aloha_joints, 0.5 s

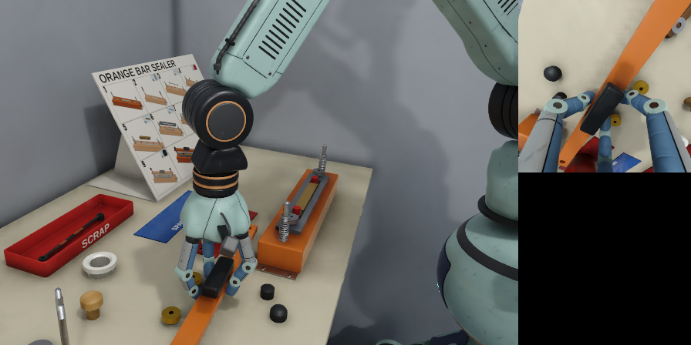R joints -41 33 107 -12 33 36, 330 317 49, -1 -1 -100, 97 25 -1, 37, tips 0 -25 149, 23 15 148, -23 14 147. Torso joints 212. Base. Camera 51 748 437, 42 -82 -38, -88 -48 7
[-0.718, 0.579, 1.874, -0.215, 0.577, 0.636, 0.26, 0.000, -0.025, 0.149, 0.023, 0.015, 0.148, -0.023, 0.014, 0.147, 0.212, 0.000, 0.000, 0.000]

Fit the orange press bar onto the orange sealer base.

[-0.715, 0.511, 1.890, -0.198, 0.628, 0.613, 0.15, 0.000, -0.013, 0.145, 0.020, 0.009, 0.146, -0.020, 0.007, 0.145, 0.212, 0.000, 0.000, 0.000]
